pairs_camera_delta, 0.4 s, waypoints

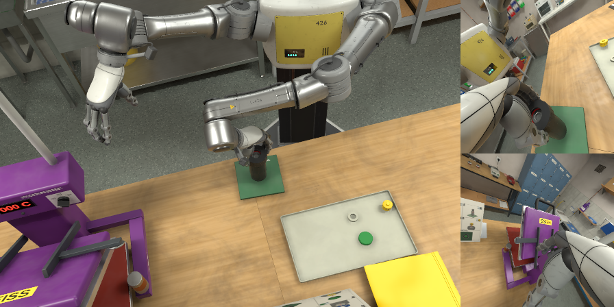R -264 -80 1072, 12 54 83, -54 74 -41, 104, tips 9 -10 133, 25 112 135, 7 113 135, -11 113 131. L 83 7 1400, 12 54 83, -72 62 -31, 59, tips 12 -13 134, 27 -87 136, 7 -89 135, -11 -47 60. Camera 1321, -12 -54 -83

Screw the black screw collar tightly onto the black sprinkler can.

R: position x=-1 y=-1 z=+1 rotation rx=-0.1 ry=-0.1 rz=-0.3 | L: position x=-3 y=-4 z=+2 rotation rx=+0.0 ry=+0.0 rz=-0.2 grip=+3 thumb thumb_x=+0 thumb_y=+2 thumb_z=+0 index index_x=-1 index_y=-1 index_z=+0 middle middle_x=-1 middle_y=-1 middle_z=+0 ring ring_x=+0 ring_y=+1 ring_z=+0
